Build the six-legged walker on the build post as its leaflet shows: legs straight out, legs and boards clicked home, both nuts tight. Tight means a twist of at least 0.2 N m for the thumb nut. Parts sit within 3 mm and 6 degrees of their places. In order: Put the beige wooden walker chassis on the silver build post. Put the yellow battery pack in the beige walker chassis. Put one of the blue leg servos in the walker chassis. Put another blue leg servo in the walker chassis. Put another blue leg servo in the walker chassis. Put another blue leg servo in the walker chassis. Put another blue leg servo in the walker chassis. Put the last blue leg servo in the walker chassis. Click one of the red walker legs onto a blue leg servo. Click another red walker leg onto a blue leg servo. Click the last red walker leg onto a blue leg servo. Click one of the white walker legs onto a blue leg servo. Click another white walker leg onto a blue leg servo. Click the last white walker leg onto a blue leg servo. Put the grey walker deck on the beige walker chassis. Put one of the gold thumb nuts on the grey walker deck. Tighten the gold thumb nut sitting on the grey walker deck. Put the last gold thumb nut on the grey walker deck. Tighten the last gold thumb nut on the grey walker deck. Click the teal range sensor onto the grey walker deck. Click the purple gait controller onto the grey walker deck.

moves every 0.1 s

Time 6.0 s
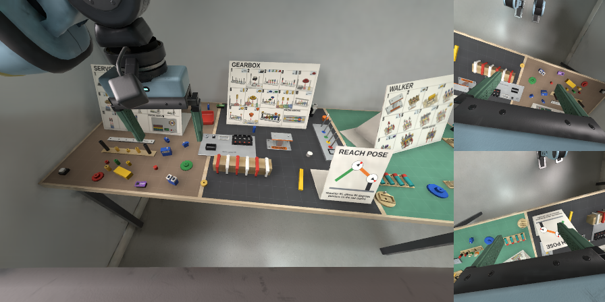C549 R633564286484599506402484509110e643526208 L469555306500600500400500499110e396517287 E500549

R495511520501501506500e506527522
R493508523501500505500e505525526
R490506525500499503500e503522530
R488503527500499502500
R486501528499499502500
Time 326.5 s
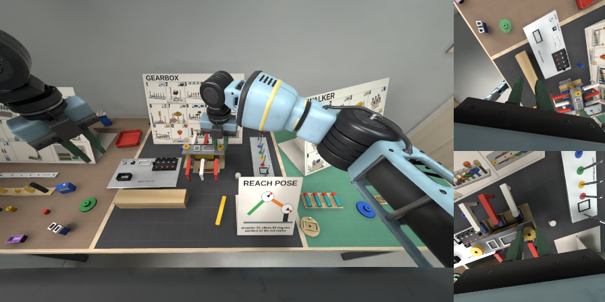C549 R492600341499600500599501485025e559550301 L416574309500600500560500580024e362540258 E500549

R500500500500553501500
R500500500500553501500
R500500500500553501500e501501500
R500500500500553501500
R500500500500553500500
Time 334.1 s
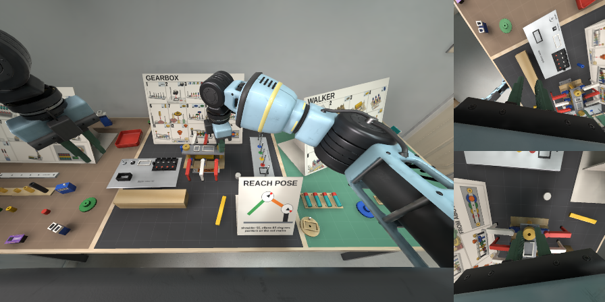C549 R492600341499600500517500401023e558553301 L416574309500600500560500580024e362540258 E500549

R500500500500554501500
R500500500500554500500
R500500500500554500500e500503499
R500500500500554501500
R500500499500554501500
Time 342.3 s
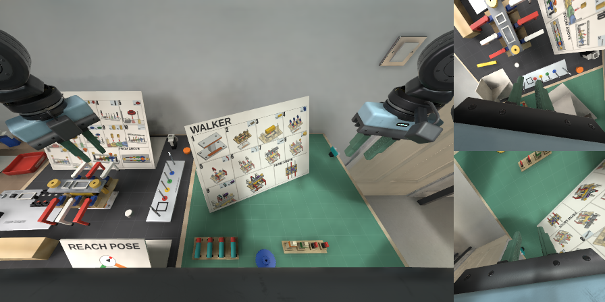C549 R580574310499600500403499523034e634542259 L416574309500600500560500580024e362539258 E500549

B512470500
B511472500
B510474500
B510476500
B509478500
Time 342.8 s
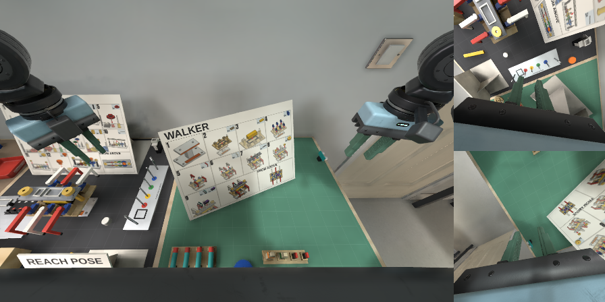C549 R580574310499600500403499523034e634542259 L416573309500600500560500580024e362540258 E500549

B507480499
B506483499
B506486500
B505489500
B503491500
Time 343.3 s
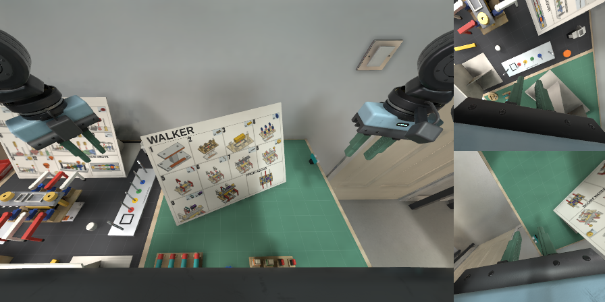C549 R580574310499600500403499523034e634542259 L416573309500600500560500580024e362539258 E500549

B502494500
hold
hold
hold
R501504507500505500522
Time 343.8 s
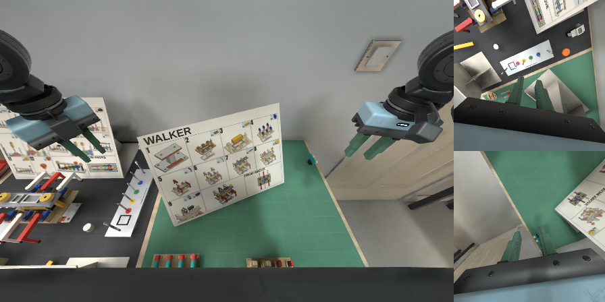C549 R581574310499600500403499523034e634542259 L416574309500600500560500580024e363539258 E500549

R504511514500512500500
R505519522500521500500
R504525529500530499500
R504529533500535499500
R504532535501537500500
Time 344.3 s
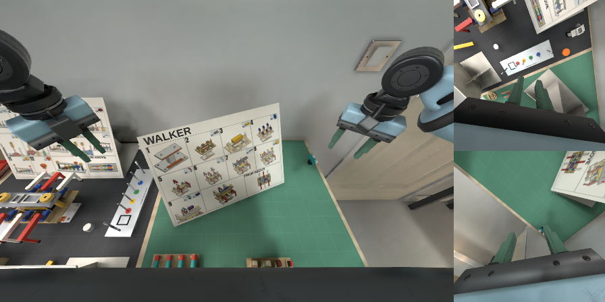C549 R582583321500600499418500557056e630547265 L416574309500600500560500580024e362539258 E500549

R505533536501538500500e488510515
R505532536501537499500
R504532534501535499500
R504534530501532499500
R503533523501524499500
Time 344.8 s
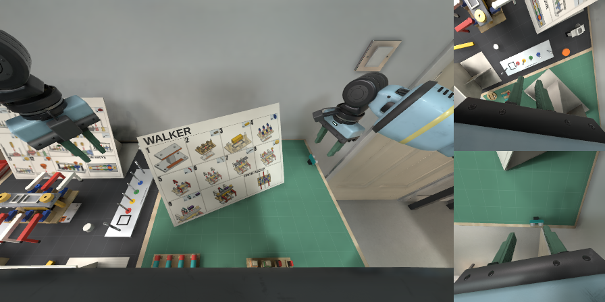C549 R585602342500600499479501598056e621553275 L416574309500600500560500580024e362539258 E500549

R502530514501516500500
R501523506501508500500
R500514502
R500506501
hold
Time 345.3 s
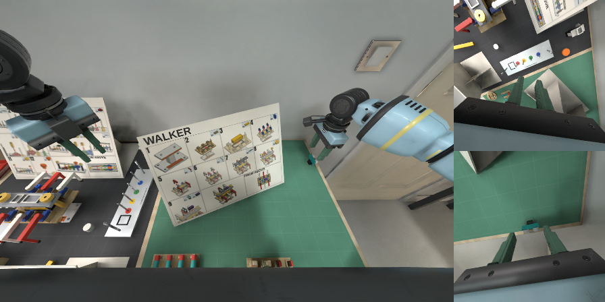C549 R585613346500600500494500600056e619558277 L416574309500600500560500580024e362539258 E500549

hold
R501504499
R502509500500499501500
R502515500e500503499
R502520500e500504499
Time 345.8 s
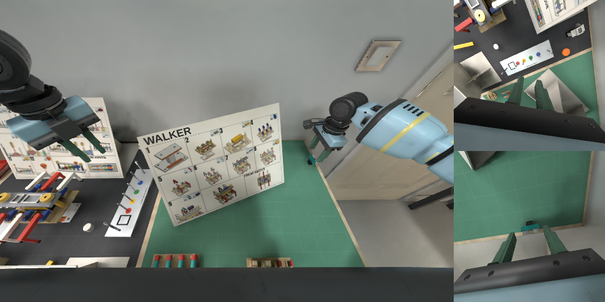C549 R586616346499600500493500600056e619559276 L416574309500600500560500580024e362539258 E500549

R502520500
R501518500
R500512501
R500508500
R500504500
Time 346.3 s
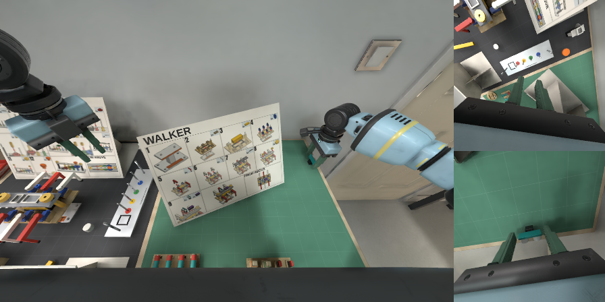C549 R586625346499600500493500600056e618562276 L416573309500600500560500580024e362539258 E500549

hold
hold
hold
R500499500500500501477
hold
hold
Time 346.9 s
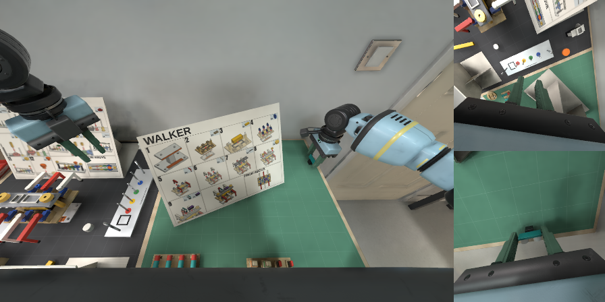C549 R586625346499600500493500600048e618562276 L416573309500600500560500580024e362539258 E500549

hold
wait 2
R500498500
R500494500
R500484500
R500472500
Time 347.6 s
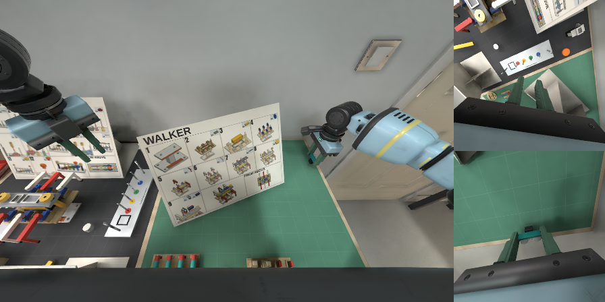C549 R586622346498600500493500600043e619561276 L416573309500600500560500580024e362539258 E500549

R500462500500499500500
R499455499
R498453493500496500500e506479499
R497456483499491500500
R496462473499485500500
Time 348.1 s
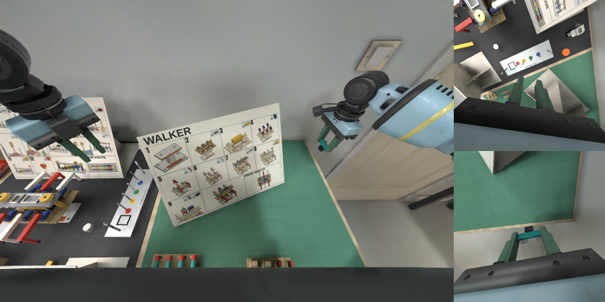C549 R586598342499600500486500599043e622552274 L416573309500600500560500580024e362539258 E500549

R494467464499480500500
R493469459499477500500
R492471457499477500500
R492471458499477501500
R493473460499477501500e513488481
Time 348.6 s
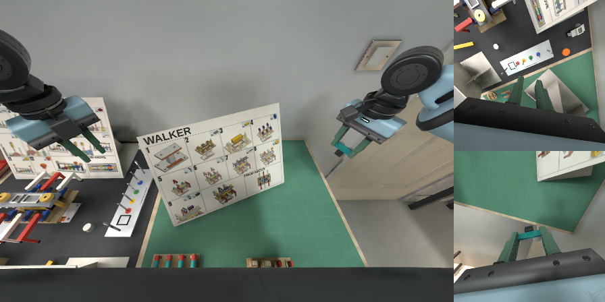C549 R582581320499600500447499585043e631546264 L416573309500600500560500580024e362539258 E500549

R494477467499481500500
R496484476499487500500
R498492487499493500500
R499497495499497500500
hold
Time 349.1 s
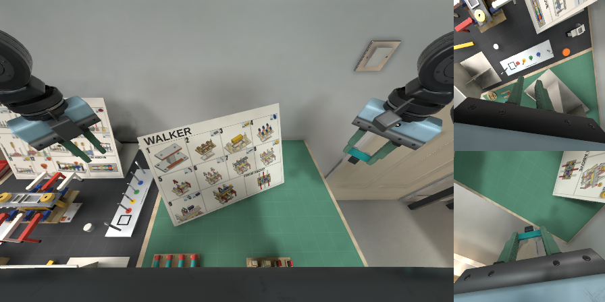C549 R580574309500600499430500571043e634543259 L416574309500600500560500580024e362540258 E500549

hold
hold
B500501500
B499503500
B499506500
B498509500
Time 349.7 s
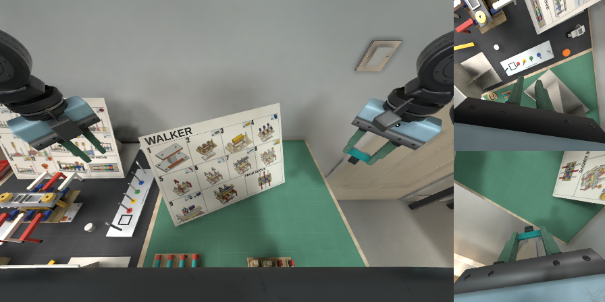C549 R580574309499600499430500571043e633543259 L416574309500600500560500580024e362540258 E500549

B498511500
R499499500 B497513500
B496516500
B496518500
B496520500
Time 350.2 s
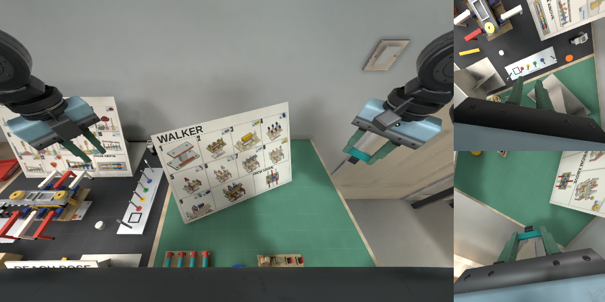C549 R580574309499600499430500571043e634543260 L416574309500600500560500580024e362540258 E500549

B495522500
B495525500
B495527500
B494528500
B493529500
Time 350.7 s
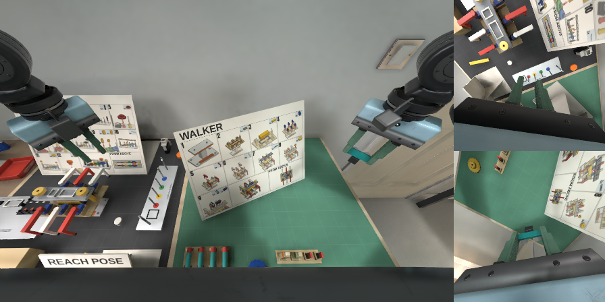C549 R580574309499600499430501571043e634543259 L416574309500600500560500580024e362540258 E500549

B493531500
B493533500
B493534499
B492535499
B492536500
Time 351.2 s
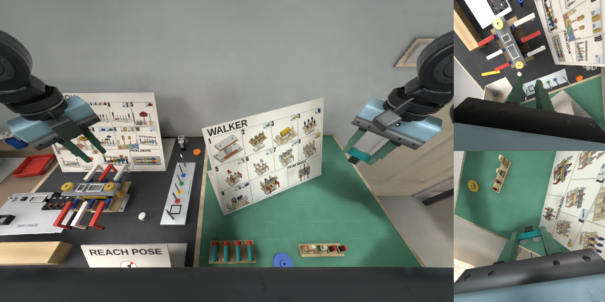C549 R580574309499600499430501571043e634543259 L416574309500600500560500580024e362540258 E500549

B492538500
B492538500
B492539500
B492539500
B491539500
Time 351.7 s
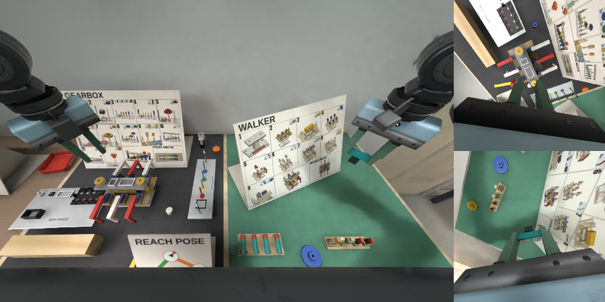C549 R580574309499600499430501571043e631543259 L416574309500600500560500580024e360540258 E500549

B491539500
B492539500
B492539500
B492539500
B491539500
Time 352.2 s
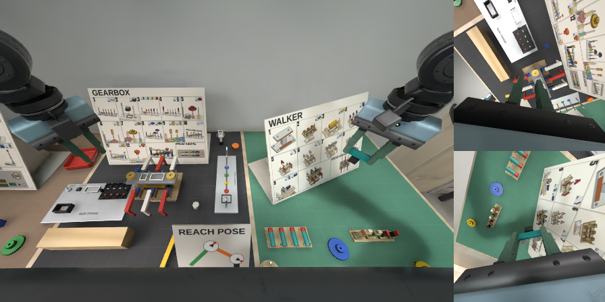C549 R580574309499600499430501571043e634543259 L416574309500600500560500580024e362540258 E500549

B491538500
B492537500
B493536500
B493534499
B493533499
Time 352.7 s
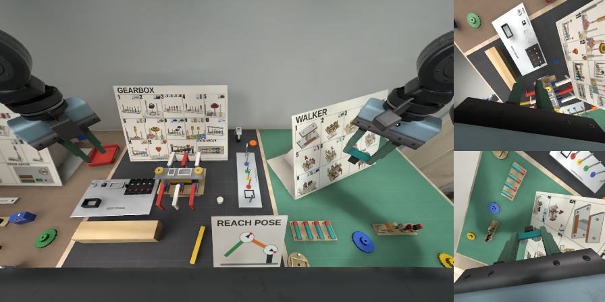C549 R580574309500600499430501571043e634543259 L416574309500600500560500580024e363540258 E500549

B493532500
B493531500
B494529500
B494527500
B494525500
